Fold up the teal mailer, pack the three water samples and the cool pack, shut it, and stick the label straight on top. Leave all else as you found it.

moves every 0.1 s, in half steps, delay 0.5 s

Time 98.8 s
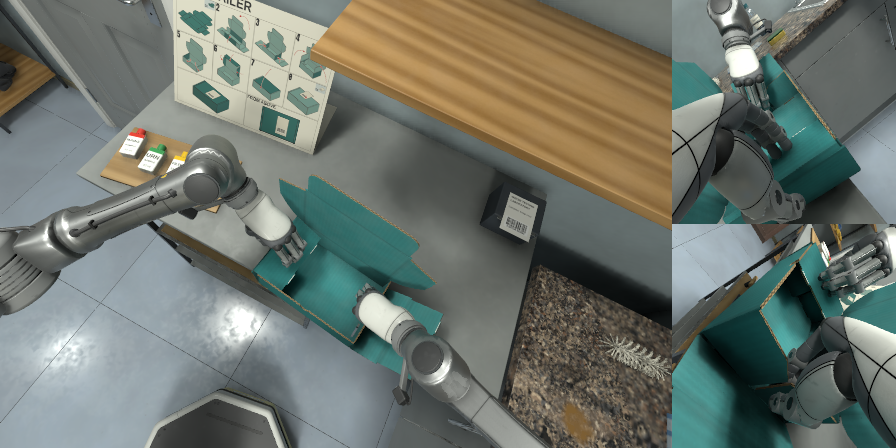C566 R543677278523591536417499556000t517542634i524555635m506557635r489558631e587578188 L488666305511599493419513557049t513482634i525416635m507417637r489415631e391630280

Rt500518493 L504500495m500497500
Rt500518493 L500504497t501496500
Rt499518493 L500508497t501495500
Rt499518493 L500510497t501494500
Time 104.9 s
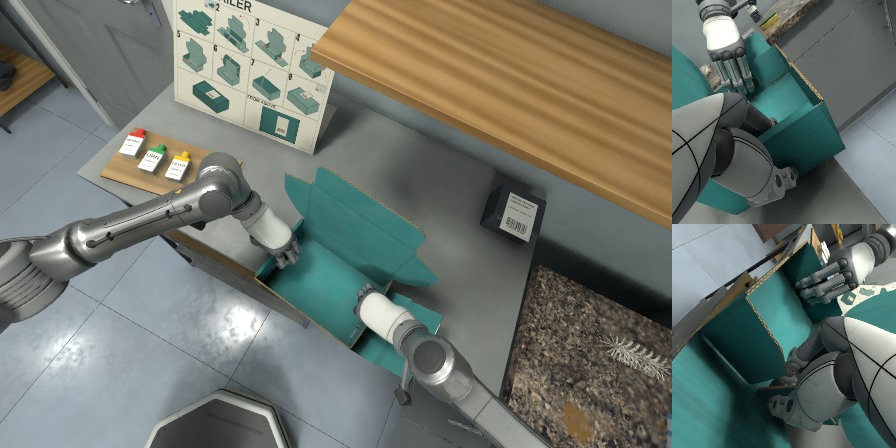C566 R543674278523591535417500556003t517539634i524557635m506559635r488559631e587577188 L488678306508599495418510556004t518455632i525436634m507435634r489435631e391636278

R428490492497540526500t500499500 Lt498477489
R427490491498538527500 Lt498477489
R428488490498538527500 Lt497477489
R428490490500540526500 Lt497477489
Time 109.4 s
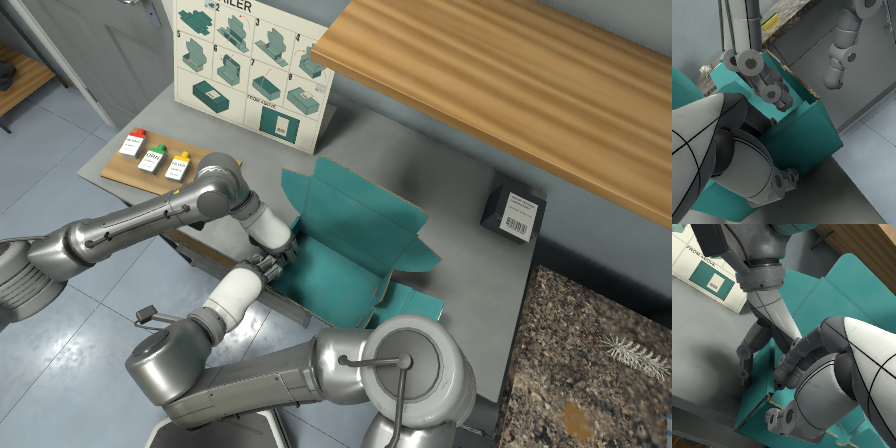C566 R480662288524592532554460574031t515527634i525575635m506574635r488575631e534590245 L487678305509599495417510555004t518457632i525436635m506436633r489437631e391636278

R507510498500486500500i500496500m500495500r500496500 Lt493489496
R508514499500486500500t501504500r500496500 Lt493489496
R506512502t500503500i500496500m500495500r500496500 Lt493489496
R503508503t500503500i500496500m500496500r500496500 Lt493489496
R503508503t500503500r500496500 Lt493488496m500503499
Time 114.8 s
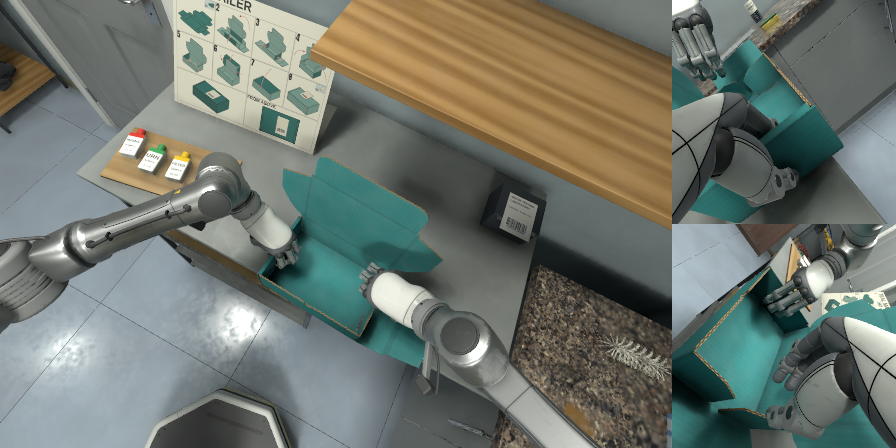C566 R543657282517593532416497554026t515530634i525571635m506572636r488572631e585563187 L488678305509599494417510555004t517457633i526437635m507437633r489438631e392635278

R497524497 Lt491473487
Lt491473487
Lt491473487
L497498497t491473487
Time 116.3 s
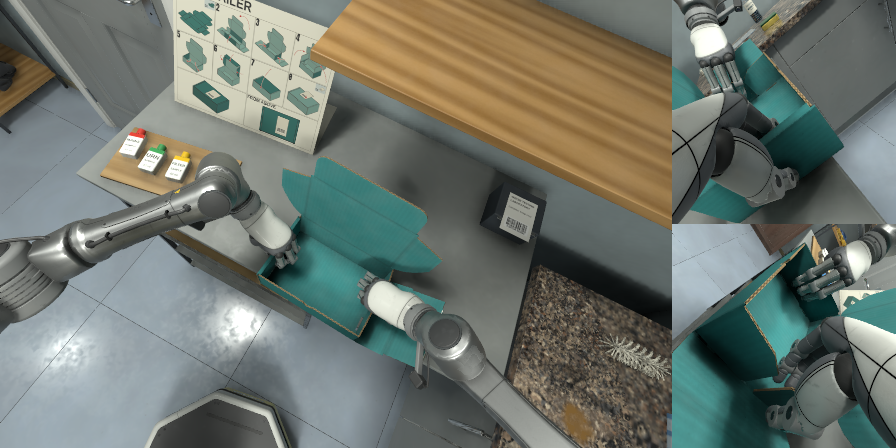C566 R546675283519593533413500550026t515530634i525571635m506572636r488572631e587578190 L488678305509599494417510556004t517457633i526437635m507437633r490438631e391635278

R497502497500502500500t501505500i500495500m500494500r500496500 Lt492483493r500502499
Rt501505500i500495500m500494500r500496500 Lt492484493i499510496m500504498
Ri500495500m500494500r500496500 Lt492484494i498509497
Rt501505500i500495500m500494500r500496500 Lt492485494
R498498499t501504500i500495500m500494500r500496500 Lt493485494i498508497r499501500
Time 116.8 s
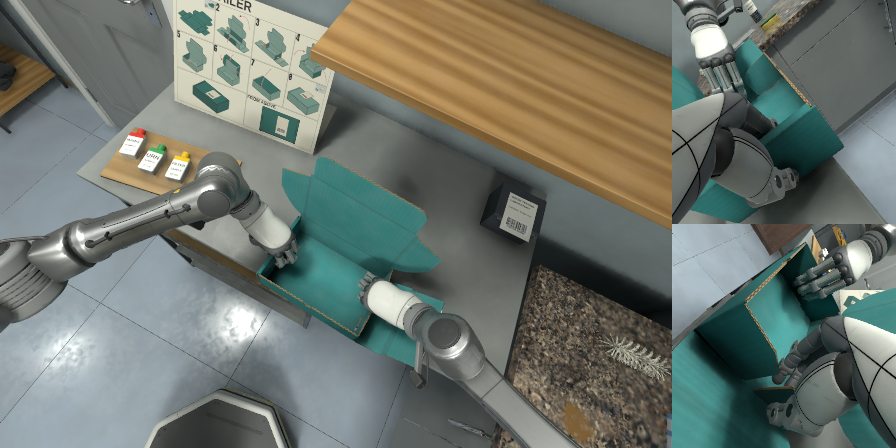C566 R546675283519593533413500550019t516534634i525568635m506569636r488569631e587578190 L487678306509599494417510556004t517457632i525437635m506437633r490438631e391635278

Rt501505500i500494500m500494500r500496500 Lt493485494
Rt500501500m500498499r500495500 Lt493485494
Rt501508497i499497498m500497498r500493500 Lt493485494r500502499
Rt502516494i499494497m500495497 Lt493486494
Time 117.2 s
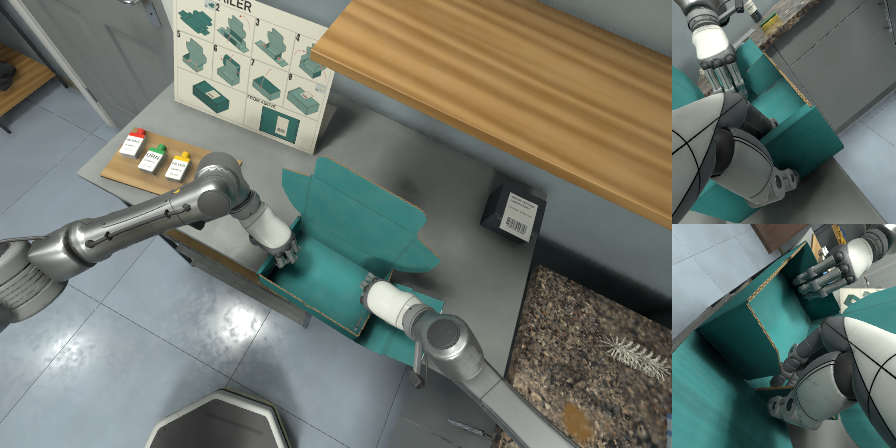C566 R546676283519593533414500551007t517539634i525562636m506561636r489565631e587578190 L487678306509599494417510556004t517458633i525437635m507437633r490438631e391635278

Rt502522491i498492496m500494497r500497499 Lt493486495m500503499
Rt502520492r500495498 L497498497t493486495
Rt502520492i498491496m499493496 Lt493486495
Rt502519492i499491496 Lt493486494
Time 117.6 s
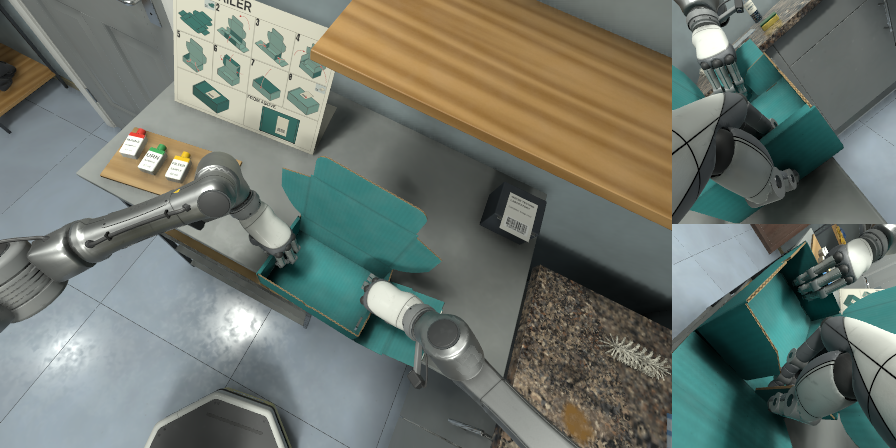C566 R546676283519593533414500551001t517540635i525557636m506558636r488560632e587578190 L487678306509599494418510556005t517458633i524437635m507437633r489438631e391635278

Rt502519492 Lt493486494
R494500498501500498500t502519493m500493497 Lt493486494
R493504496505500497500t502519493i498492497 Lt493486494
R491506495t501519493 Lt493486494
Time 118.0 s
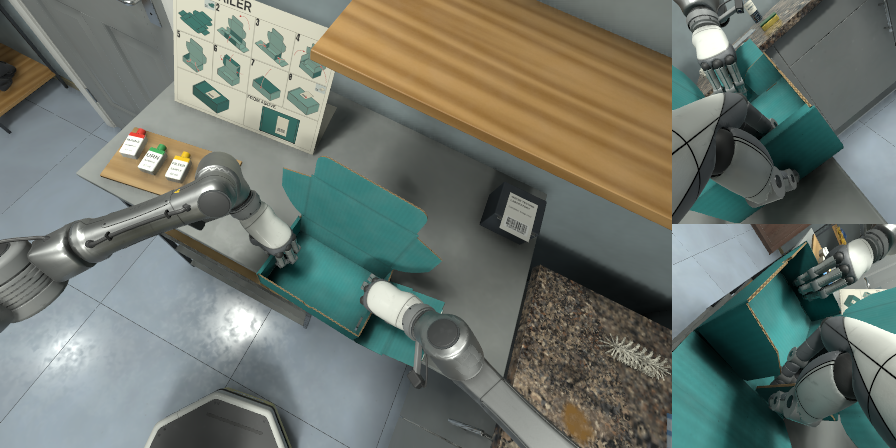C566 R546676283519593533414500550000t517543634i524556635m507558636r488559632e587578190 L488678305509599494418510556005t517458633i524437635m507437633r489438631e391635278

R491508495504502498500t501520492 Lt493486495
R493510496t501519492 Lt493486495
R495510496501500498500t501519492i499491496 L498498499502500501500t493486495
R497508495t501519493 L498498499505500507500t493486494
R497508495t501519493 L500500497508500515500t493486494
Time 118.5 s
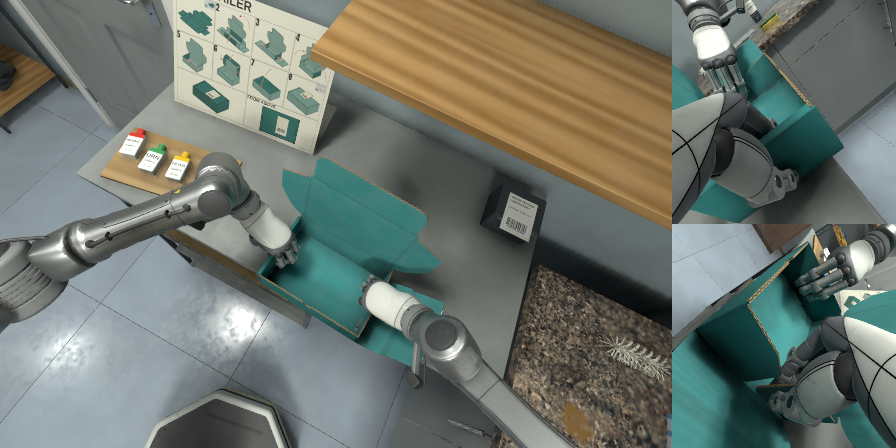C566 R545676283520592535413500550000t517543634i524556635m507557635r488558632e587579190 L488678305509599494418510556005t517457633i524436635m507437633r489438631e391635278

Rt501519492 L500500497512500517500t493486494
R498506496t501519492 L500500497510500516500t493486494r500501500
Rt501519493r501496498 Lt493486495
R497506497t501519493 L496500499503500503500t493486495
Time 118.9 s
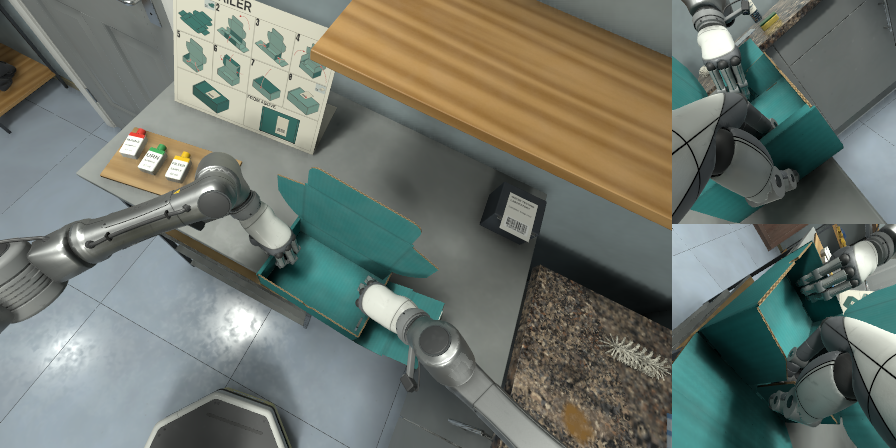C566 R544677282521591536414500551000t517543634i524557635m507557635r488557632e587580190 L488678305508600495418510556005t517457633i524436635m507437633r489438631e392635278

Rt501519493i499492497 L496500499t493486495
Rt501520493r500497499 Lt493486495r500502499
Rt501520493 Lt495490496i500505498r500501500
Rt501519493 L498500499t498497499i500502500m500501500
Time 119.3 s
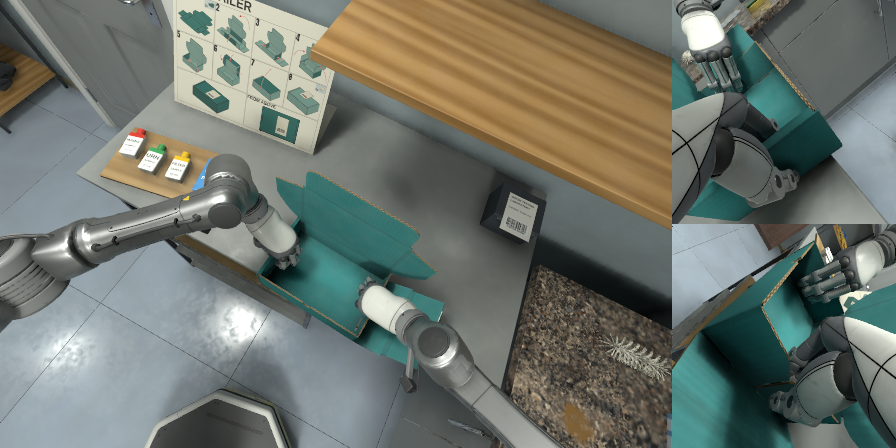C566 R544678282522590537414500550000t517543634i524556635m507557635r488557631e587581190 L488678305497600502417497556005t517458633i524437635m507437633r489438631e394632279

Rt501519492 L500498497t500501500i500499500m500499500r500499500
Rt501519492 L501496496498498499500
Rt501519492r500496498 L504492495498496499500i500499500m500499500r500498500
Rt501519493 L504490495498494499500t500500499i500499500m500499500r500498500
Rt501519493m499495498 L504488495500494497500t500501499i500496500m500496500r500496500
Rt501519493r500498499 L503490497500494497500t500502499i500495500m500495500r500496500
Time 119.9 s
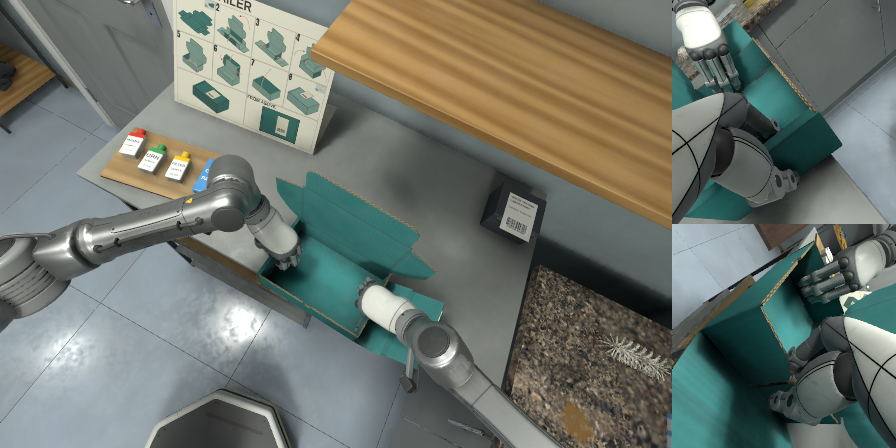C566 R544678282522590537414500550000t517543634i525557635m507557635r489557631e587581190 L488678305496600503417495556006t517459633i525436635m507437633r489438631e395632279

Rt501519493 L503490497m500495500
Rt501519493m500495498 L500494497500498500500t500499499i500499500
Rt501519493 Lm500501500
Rt501519493 Lt501497499
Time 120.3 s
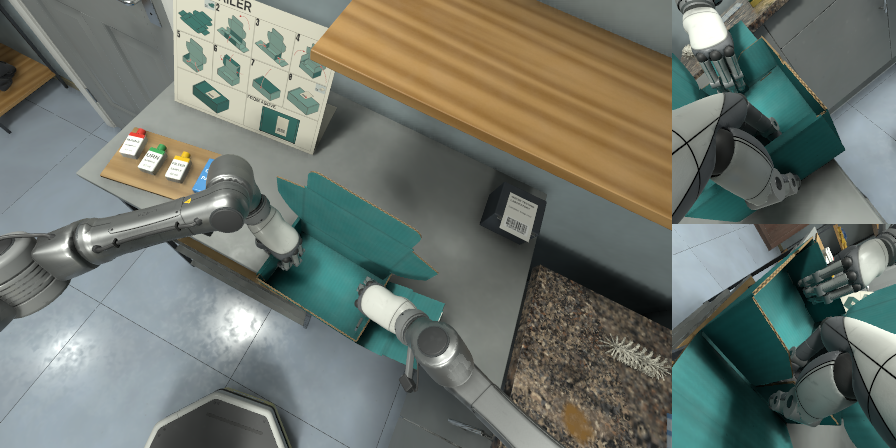C566 R544678282522590537414500550000t517543634i525557635m507557635r489556631e587581190 L489677305496600502415496553012t516463634i525434635m507435633r489436631e394632279

Rt501519493 Lt500503501i500500501m500498502r500499500
Rt500519493 Lt500501501
Rt500519492 L502500501502500501500t500496500i500502500m500499501r500501500
Rt500519492 L508504509504500508500t500495499r500501500
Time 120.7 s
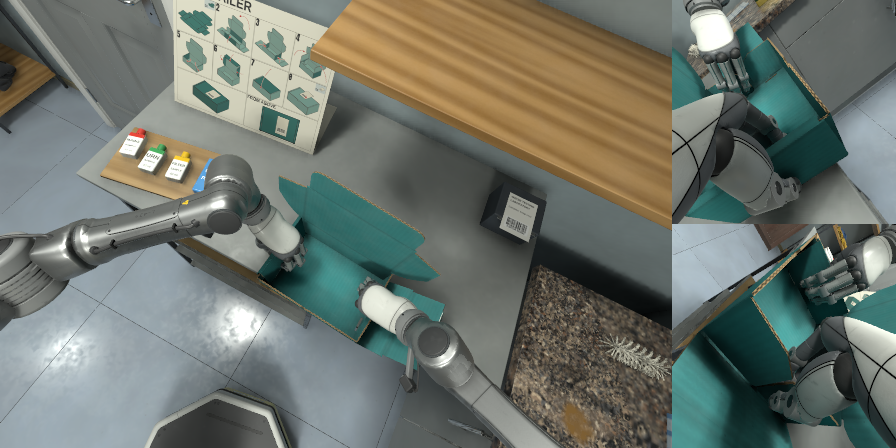C566 R544678282522590537414500551000t517543634i525557635m506557635r489557631e587581190 L489675304497600502414497551020t516466633i525430635m507430633r489432631e394632279

Rt500519492 L514508514507500514500t500496499m500502500
Rt500519493 L517510517510502516500
Rt500519493 L514508514510502513500t500498500
Rt500519493 L508504506506500508500i500499500
Rt500519492 Lt500498500m500499500
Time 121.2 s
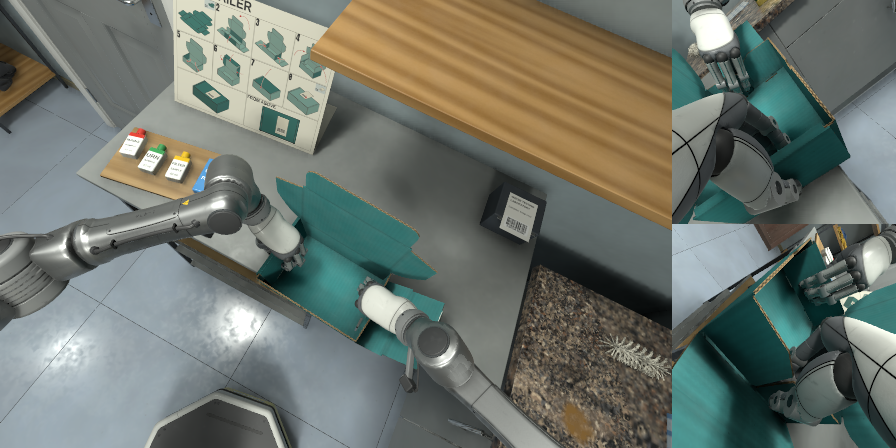C566 R544678282522590537414500551000t517543634i525557635m506557635r489557631e587581190 L490676304497600502414496551022t516467634i525429636m507428635r489431631e394632279

Rt500519492
Rt500519492 Lt500498500
Rt500519493
Rt500519493 L499498502498500496500t501493498i500504499m500502499
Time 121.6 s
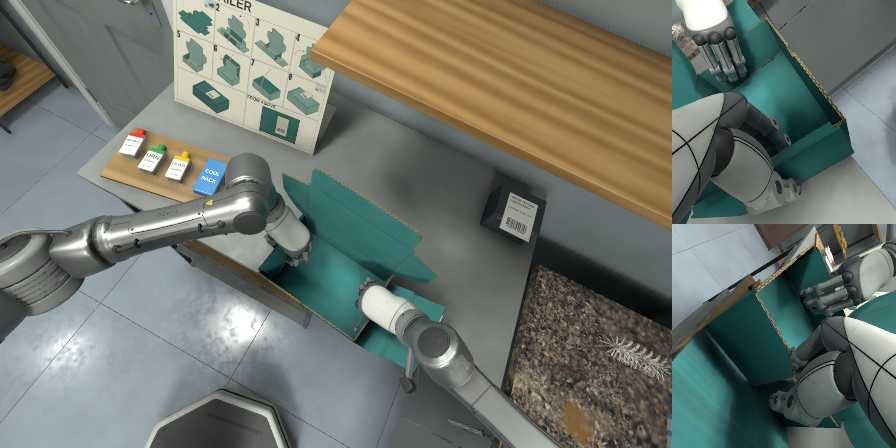C566 R544678282522591537414500551000t517543634i525557635m506557635r489556630e587581190 L492678308486599508415484551021t516467634i525431635m507430635r489431631e403628280

Rt500519493 L498498506495500491500t502481494i499510497m499505498r500502499
Rt500519493 L494498511494500485500t503470488i498516495m499508497r500504499
Rt500519493 L497498510494500482500t504467485i498516494m500508497r500504499
Rt500519493m500497499 L498498509491500482500t502473488i498514495m500506498
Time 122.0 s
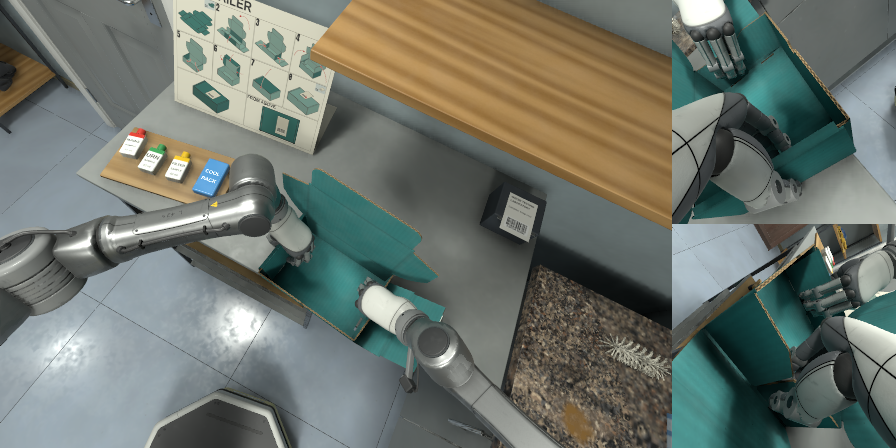C566 R544678282522591537414500551000t517543634i525557635m506556635r489556630e587581190 L493678308485598509416482551022t515468635i525430635m507429635r489431631e403628280

Rt500519493i498490496 L498498509491500482500t501477489i498514494m500506498r500503499
Rt500519493 L497498510494500482500t501477490i498515494r500504499
Rt500519493 L497498510494500482500t501477490i498516494m500508498
Rt500519493 L495498509494500485500t501477490m500508497
